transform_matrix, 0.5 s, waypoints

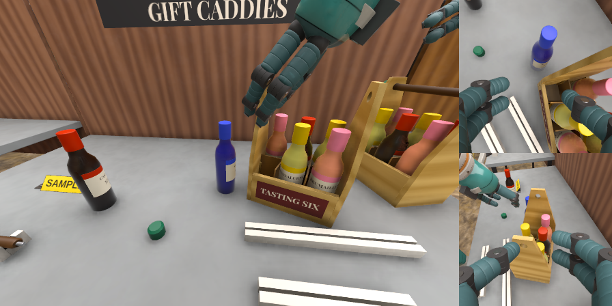R 476 -297 341, 18 84 -51, 98 -21 0, 34, tips 0 -26 145, 12 25 146, -12 25 146. L 435 -52 238, 34 37 -86, 80 -59 6, 56, tips 0 37 145, 12 -36 146, -12 -36 146. Base. Head 2 29. Camera 199 2 285, 88 2 -48, 3 -100 0
right matrix: 0.110 0.978 0.179 0.476 0.494 -0.210 0.844 -0.297 0.863 -0.005 -0.506 0.341; gripper: 0.034; thumb: 0.000 -0.026 0.145; index: 0.012 0.025 0.146; middle: -0.012 0.025 0.146
left matrix: 0.489 0.803 0.342 0.435 0.714 -0.593 0.372 -0.052 0.501 0.062 -0.863 0.238; gripper: 0.056; thumb: 0.000 0.037 0.145; index: 0.012 -0.036 0.146; middle: -0.012 -0.036 0.146
base: 0.000 0.000 0.000
head: 0.028 0.500

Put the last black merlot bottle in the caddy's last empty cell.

right matrix: 0.112 0.978 0.178 0.476 0.494 -0.210 0.844 -0.297 0.862 -0.006 -0.507 0.340; thumb: 0.000 -0.025 0.145
left matrix: -0.029 0.975 0.220 0.423 0.948 -0.043 0.314 0.024 0.316 0.218 -0.923 0.235; gripper: 0.057; middle: -0.012 -0.037 0.146
head: 0.026 0.500
